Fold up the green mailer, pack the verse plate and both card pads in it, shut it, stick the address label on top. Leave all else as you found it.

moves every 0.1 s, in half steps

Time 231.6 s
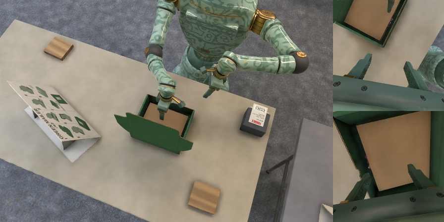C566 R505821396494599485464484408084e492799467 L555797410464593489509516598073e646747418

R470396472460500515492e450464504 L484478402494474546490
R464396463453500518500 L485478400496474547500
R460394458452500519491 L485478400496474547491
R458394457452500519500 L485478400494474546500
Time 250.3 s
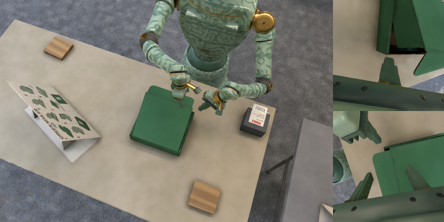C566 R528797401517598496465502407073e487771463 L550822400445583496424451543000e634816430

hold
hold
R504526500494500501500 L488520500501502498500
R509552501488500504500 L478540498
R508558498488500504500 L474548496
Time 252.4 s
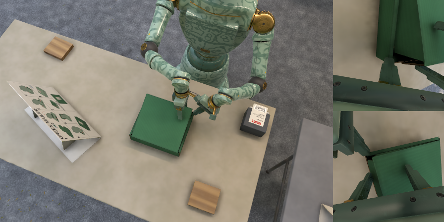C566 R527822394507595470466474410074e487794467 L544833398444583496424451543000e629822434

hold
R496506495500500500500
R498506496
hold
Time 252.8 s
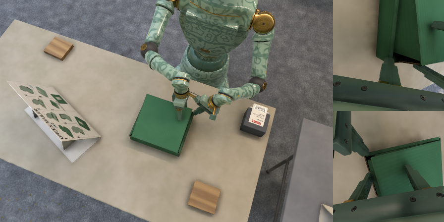C566 R527823393507595469466474410074e487795467 L544833398444583497424451543000e629822434

R498506496
R495512492500502500500
R495520490
R496526495508502498500
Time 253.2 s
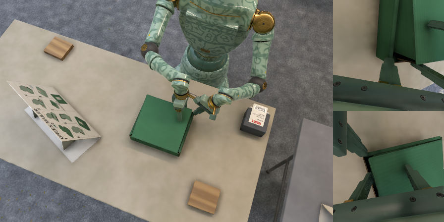C566 R527825393507595470465474410074e487795468 L544833398444583496424451543000e629822434

R501526503515500495507
R502526508513500494500
R502526511507500497511
R504524512494500501500
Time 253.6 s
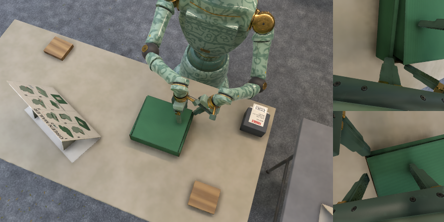C566 R527830395509596475465480409092e488797468 L544833398444583497424451543000e629822434

R504522512488500504500
R504514509
R502506504497500501500
hold
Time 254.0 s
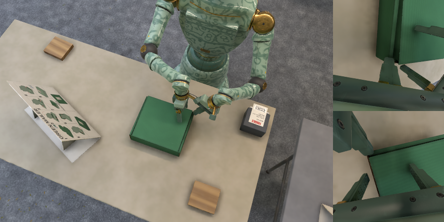C566 R528832396507595469465474410092e486800470 L544833398444583497424451543000e629822434

hold
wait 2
R501508503503500499506 L507500500
R502512504503500499508 L518482502500502496513
R501516506 L536456504
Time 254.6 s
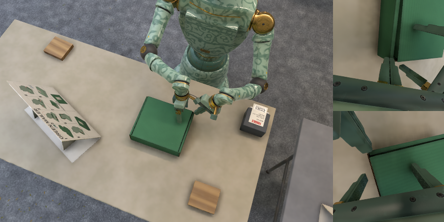C566 R528833396507595470465474410100e486801470 L547831399445584498424452544012e630821433

R501516506500500500500 L553438505500502500530
R502520504 L565434506e557466481
R501518503 L565438506500500500500e555466485
R501512503 L542458505
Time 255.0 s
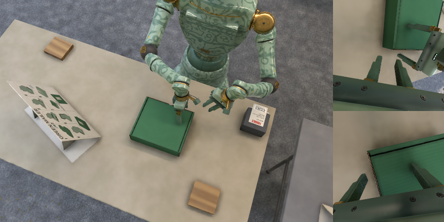C566 R528836397507595470465474410101e486803471 L559818400445584497424452544030e641815429

L517484503
hold
hold
hold
R502496501
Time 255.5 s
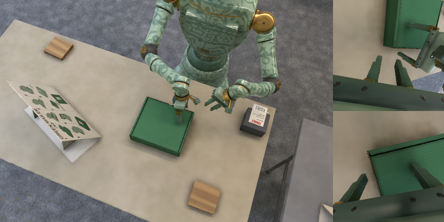C566 R528837397507595470465474410101e486803472 L560817400445584497424452544030e643813429

R502484501
R502460501
R501438503
R499426502
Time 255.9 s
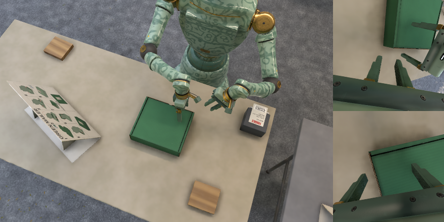C566 R528829397507595470465474410100e485799470 L560817400445584497424452544030e643813429

R499428502
R500452500
R500476500
hold
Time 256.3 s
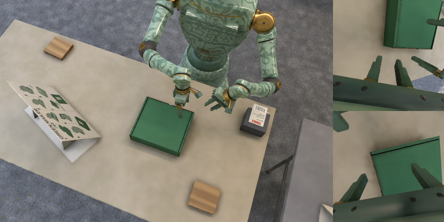C566 R528819397507595470465474410100e484792468 L560817400445584497424452544030e643813429

hold
hold
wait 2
B496494498
B490484493
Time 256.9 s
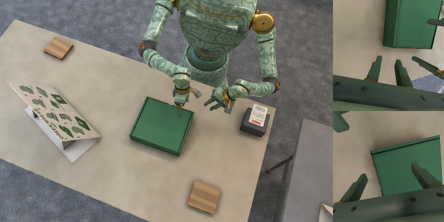C566 R527819398507595471465475410100e484792469 L559818401445584498424451544030e642813429

B483474489
L497496505 B477465485
B473459483
B472457482
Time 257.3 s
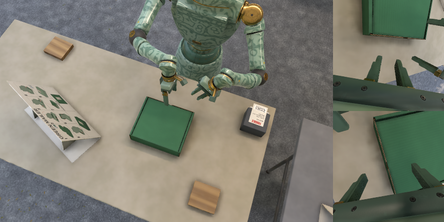C566 R512818414506595470461475411100e471792486 L544817415445584500426452547030e628813441

B472457482
B474460483
B478467486
B484476490
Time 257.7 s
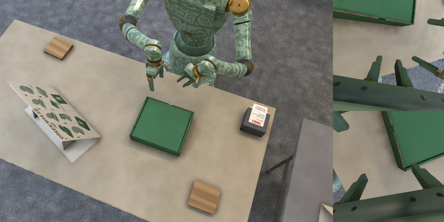C566 R495818434505595469457474413100e458792508 L527817434446584502428452550030e612813454

B491486494
hold
hold
hold
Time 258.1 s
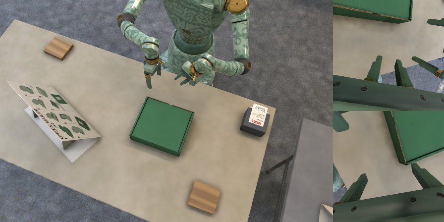C566 R491819437504595470456475414100e455792512 L524817437445584503429452551030e609813458

hold
hold
hold
L503500499
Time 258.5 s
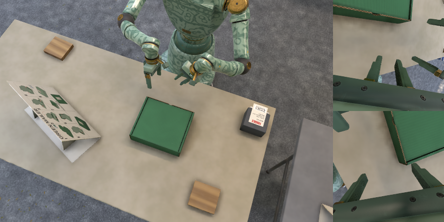C566 R491819437504595470456475414100e455792512 L524817437445584503429452551030e609813458

R499498502 L515500498495504497500
R496498502 L534502495485508493500
R494498506 L561508489474512488500
R491498506 L585512485466516483500e564496515
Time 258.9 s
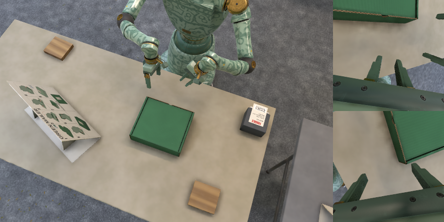C566 R491818438504595470456475414100e455792513 L531818436449586497430461559030e615812458

R489500507 L602512481461520480500e574498521
R487500509 L604512481457524478500e579500529
R487500509 L608514478456524477500e582502538
R489498507 L608512478456522477500e582506550
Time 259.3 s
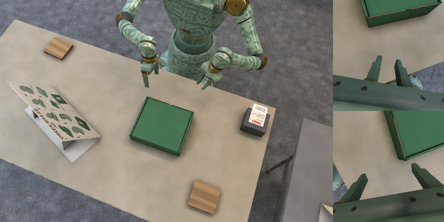C566 R488819439504595470456475414100e452793514 L555821431462589475438496579030e631812464

R489498507 L605512479457522478500e578510561
R489498507 L607512477457522478503e573516575
R489498507 L607512477456524477500e565528588
R489500507 L607510477456524477500e547540601
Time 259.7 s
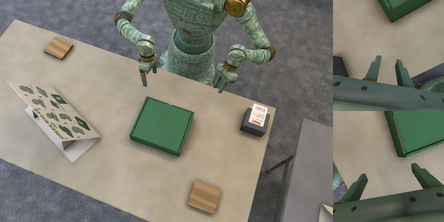C566 R485818441504595470456474414100e451793516 L577824426469583453455530584033e646816480

R487500509 L607510477456522477500e530550614
R487498509 L607510480456520477500e513554622
R489498507 L607510480456520477500e499552625
R489500507 L608508478456520477500e491542620
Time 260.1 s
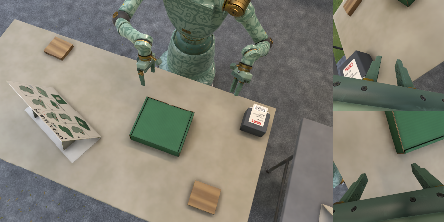C566 R483818442504595470456474414100e448793517 L596825423471571436472558577033e650826504

R489500507 L610508480455520478500e485532614
R487500509 L608508483455520478500e482522600
R489498507 L606506482455520478500e484512585
R489498507 L605506484455520478500e490504565
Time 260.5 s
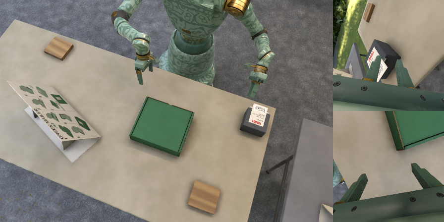C566 R480818443504595470456474414100e446794519 L620827418468551420498584554033e647831525

R489498507 L597506485459518479500e494500546
R490500505 L583504489466516483500e496500528
R493500503 L559502492474510488500e496500514
R496500502 L538500496483506494500
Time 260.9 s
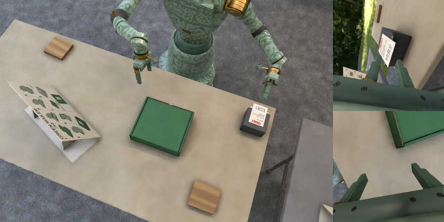C566 R478818444504595470456474414100e445794520 L635828416464536414512593534033e647830531

L518500497
L506500499497500498500
hold
hold
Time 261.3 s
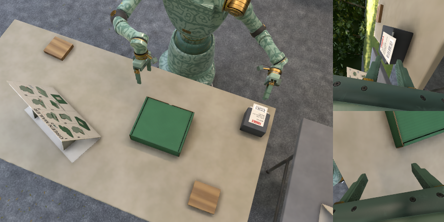C566 R478818444504595470456475414100e445794520 L637828415464534413513594531033e647830532

hold
hold
L499498502
L498500503
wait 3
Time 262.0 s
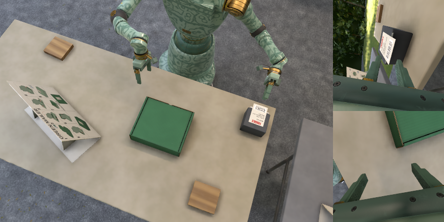C566 R478818444504595470456475414100e445794520 L636828416464534413513594531033e646831532

L487514483502500501500
L475528465
L473526460
L480516464
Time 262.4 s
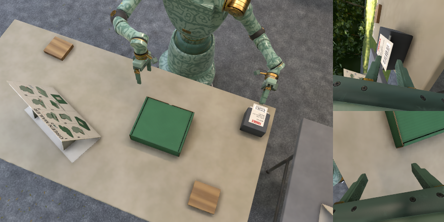C566 R478819444504595470456475414100e445794520 L632832410464534413513594532033e644833527

R501498503 L483506468e489508465
L486502470e490508468
L493500481
hold
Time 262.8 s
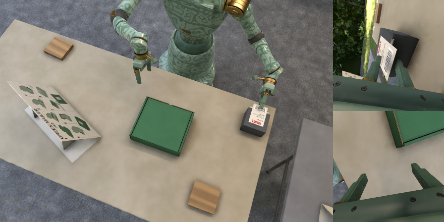C566 R478818444504595470456475414100e445794520 L630833404464534413513594532033e643834521

hold
L499498502500500500467
hold
hold
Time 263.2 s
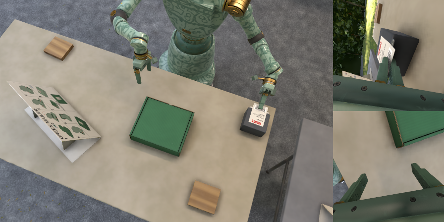C566 R478818444504595470456475414100e445794520 L629833403464534413513594532005e643834520

hold
L501510503
L501500503
L501488503
